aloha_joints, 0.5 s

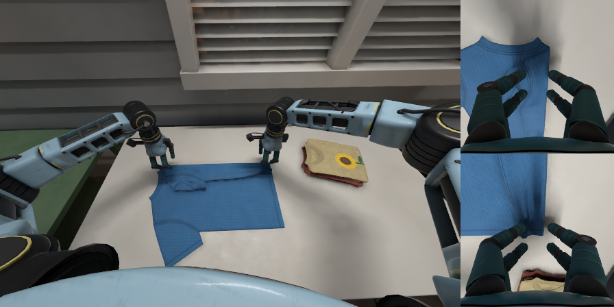R joints 99 21 -115 82 101 -69 48, 517 -81 81, 1 1 -100, 99 17 1, 31, tips 19 -24 131, 19 24 131, -19 24 131, -19 -24 131. L joints 49 67 -55 112 -106 92 50, 436 306 84, 1 0 -100, 98 18 1, 33, tips 18 24 131, 19 -24 131, -19 -25 131, -19 24 131. Torso joints 685. Base. Head 8 52. Camera 129 12 578, 61 8 -79, 14 -99 0
[0.855, 1.166, -0.957, 1.948, -1.844, 1.599, 0.869, 0.29, 0.018, 0.024, 0.131, 0.019, -0.024, 0.131, -0.019, -0.025, 0.131, -0.019, 0.024, 0.131, 1.727, 0.368, -2.011, 1.439, 1.770, -1.200, 0.832, 0.28, 0.019, -0.024, 0.131, 0.019, 0.024, 0.131, -0.019, 0.024, 0.131, -0.019, -0.024, 0.131, 0.685, 0.000, 0.000, 0.000, 0.139, 0.908]

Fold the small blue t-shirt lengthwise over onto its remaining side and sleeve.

[0.875, 1.139, -0.956, 1.847, -1.844, 1.612, 0.792, 0.29, 0.018, 0.025, 0.131, 0.019, -0.025, 0.131, -0.019, -0.024, 0.131, -0.019, 0.024, 0.131, 1.710, 0.343, -2.003, 1.385, 1.786, -1.216, 0.803, 0.28, 0.019, -0.024, 0.131, 0.019, 0.024, 0.131, -0.019, 0.024, 0.131, -0.019, -0.024, 0.131, 0.685, 0.000, 0.000, 0.000, 0.140, 0.908]
